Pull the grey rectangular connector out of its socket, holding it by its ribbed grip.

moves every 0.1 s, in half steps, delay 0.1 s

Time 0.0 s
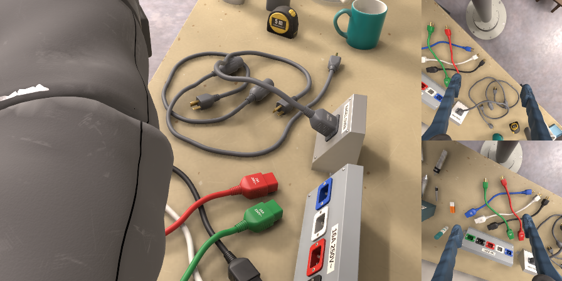C543 R476589336500600500464500593124e486539254 L451575414500600500463500593124e403527481

hold
R504502506
R511504512501502498500
R524512529501504498500
R537518546500506494500
R556526567501510492500
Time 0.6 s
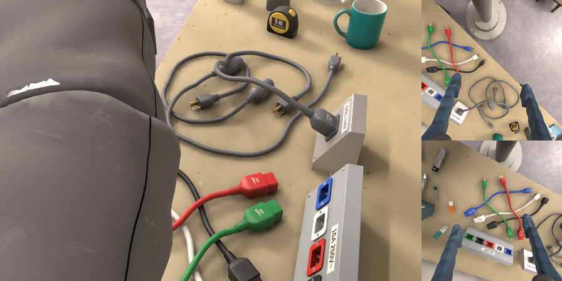C543 R478589337500600500465500593124e487539256 L451575414500600500463500593124e404527481

R567532583500514487500
R576538595501518485500
R581538600502520482460
R582540601502522480460
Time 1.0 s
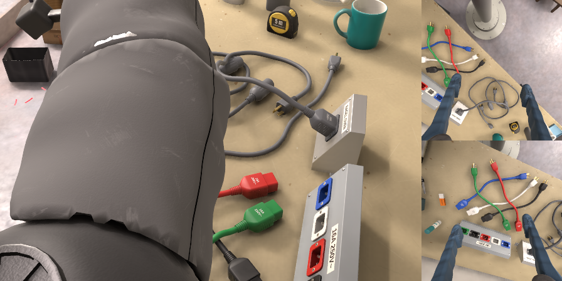C543 R488594350506600499471502596124e491540268 L451575414500600500463500593124e404527481

R584538602503524478460e519518597
R585540600503524478500
R585538600504526476500
R585538600504526476500
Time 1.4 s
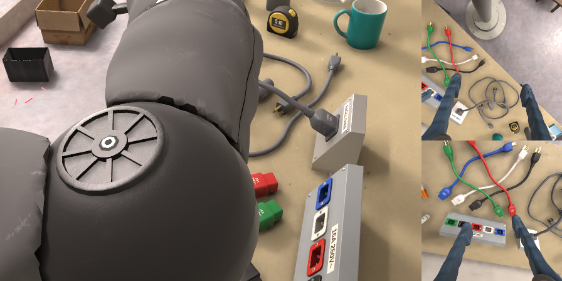C543 R502601367516599498485504599083e495542285 L451575414500600500463500593124e404527481

R582538601504526476500
R582538601504524476500
R582538601504524476500e488530612
R583540599503524478500e481536614
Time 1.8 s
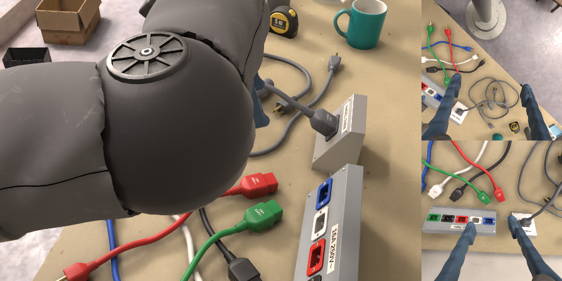C543 R516607384528596496500504600068e495545303 L451575414500600500463500593124e404527481

R583544599503522478500e474536618
R580552596502520480500e464530621
R577560593502518482500e455536622
R568564581503514484500
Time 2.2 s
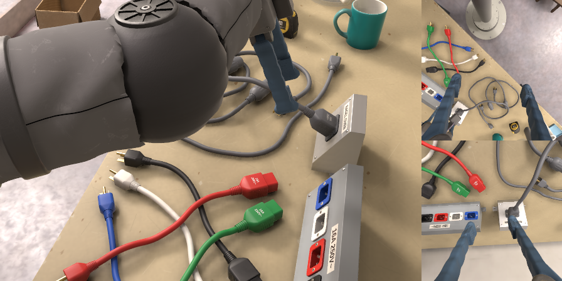C543 R530615400538592492514503599068e491550323 L451575414500600500463500593124e404527481

R557568569502510488500
R542558552503506491500
R529546535
R516528520
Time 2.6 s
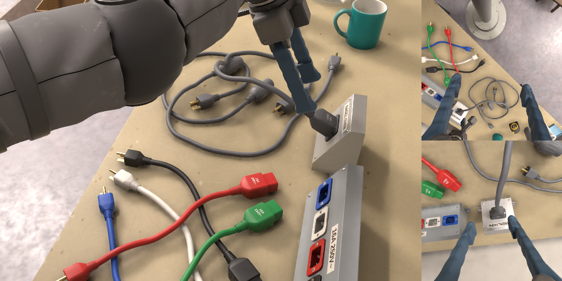C543 R540625412543590489522501598068e482558342 L451575414500600500463500593124e404527481

hold
hold
hold
hold
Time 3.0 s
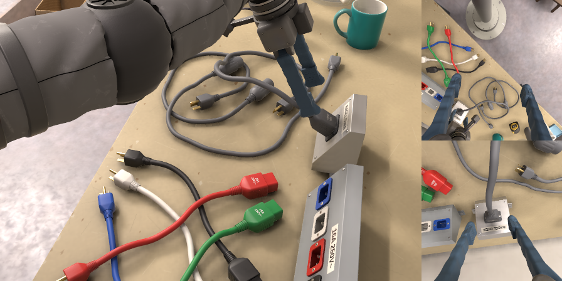C543 R542629415544589490522500598068e479561346 L451575414500600500463500593124e404527481

R504510499
R511522497
R520540496500502500500
R529554495
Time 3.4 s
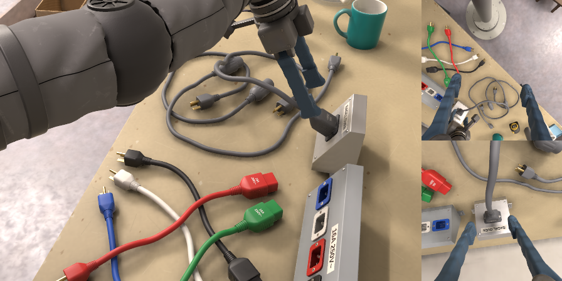C543 R542630415544589490522500598068e479562346 L451575414500600500463500593124e403527481

R532556494
R529550495
R524540497
R516532497
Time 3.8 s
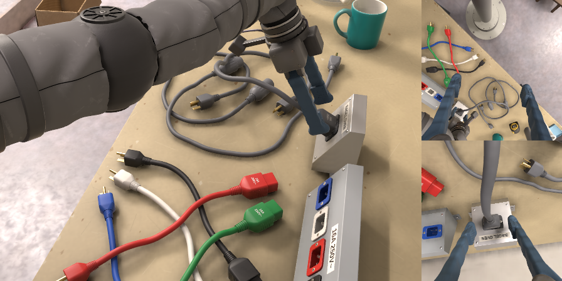C543 R547639414544589490523500597068e474568351 L451575414500600500463500593124e404527481

hold
R505510497
hold
R502500501500502500460
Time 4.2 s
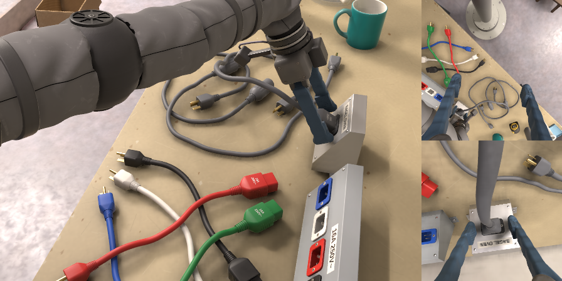C543 R549643413544589490523500597068e470571355 L451575414500600500463500593124e404527481

R502500501500500500460
R499500502500500500460
hold
hold
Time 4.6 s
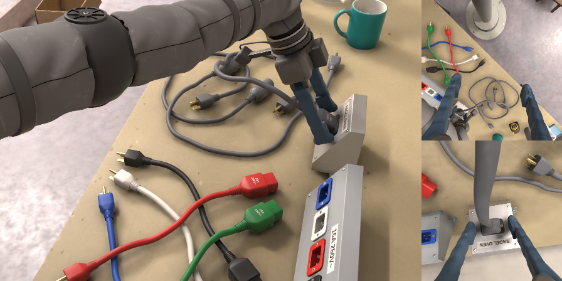C543 R549643414544589490523500597068e468571356 L451575414500600500463500593124e403527481

hold
hold
hold
R500498500500500500460
R500498500500500500460
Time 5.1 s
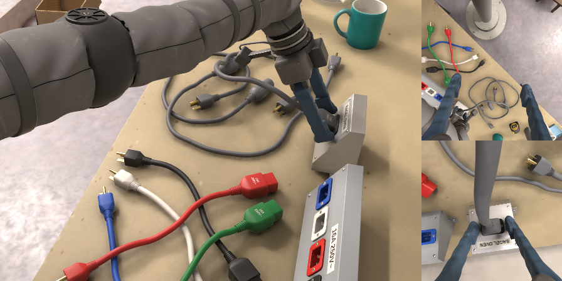C543 R549643414544589490523500597045e468571356 L451575414500600500463500593124e404527481

R500498500500500500490
R500498500500500500490
R500498500500500500490
hold
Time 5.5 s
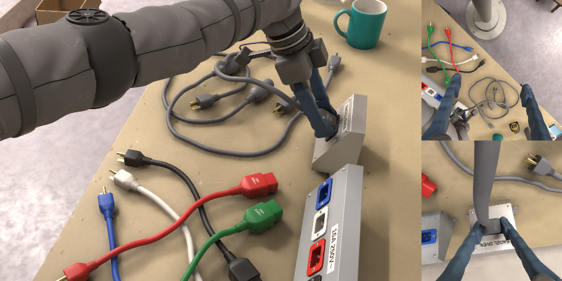C543 R549643413544589490523500597033e469571356 L451575414500600500463500593124e404527481

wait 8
R497494503
R492492504
R486488504
R481484506
R475482506
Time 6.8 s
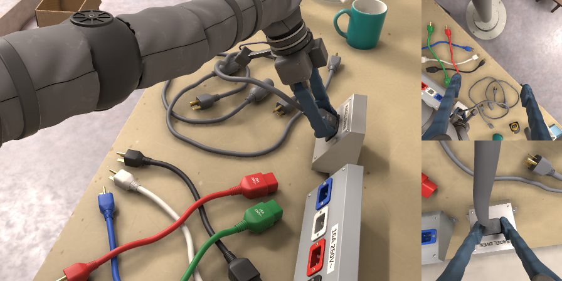C543 R549643413544589490523500597034e470571354 L451575414500600500463500593124e404527481

R472478510
R465476511
R465474511
R470480509500500500500
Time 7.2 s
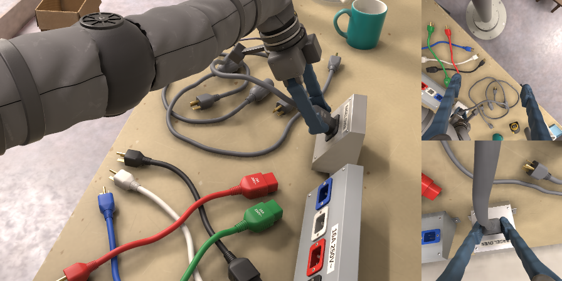C543 R546641414544589490523500597034e474569351 L451575414500600500463500593124e403527481

R476488503
R483492501
hold
hold
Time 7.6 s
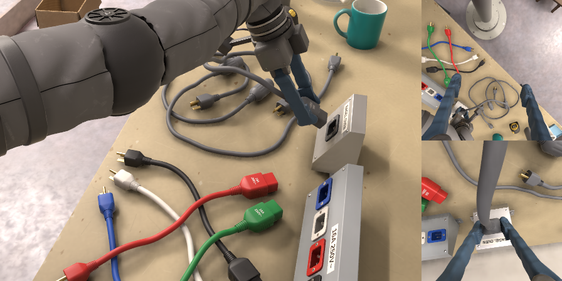C543 R541638416545589490523500597033e477566348 L451575414500600500463500593124e403527481

hold
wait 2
R499500502
hold
R499502502
